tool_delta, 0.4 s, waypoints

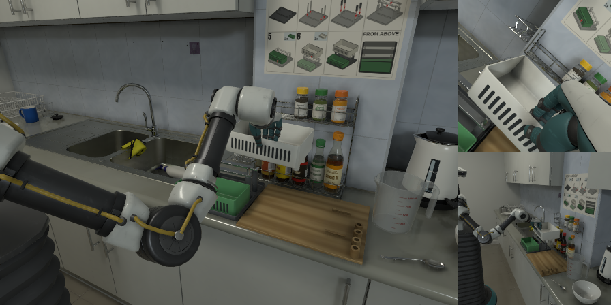R 85 285 766, 9 93 35, 23 -36 91, 0, tips 17 42 123, 21 55 126, 4 51 124, -12 48 121, -28 50 109. Base. Camera 1376, 0 38 92, 100 1 0

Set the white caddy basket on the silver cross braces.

R580527499499499501501t501533482i498473486m501492495r501496498l500501500 B500500500
